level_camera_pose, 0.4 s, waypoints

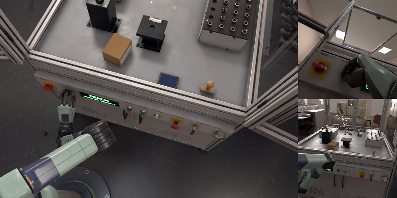R -385 1065 471, -7 17 98, 16 -97 18, 6, tips 14 36 124, 24 55 126, 4 59 125, -13 58 122, -28 54 109. Camera 1683, 3 92 39, 100 -3 0
R404766368493517598516403518006t500500500i500500500m500500500r500500500l500500500

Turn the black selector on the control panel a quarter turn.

R403767368493517598516403518020t501493500i499509500m500508500r500508500l499511500
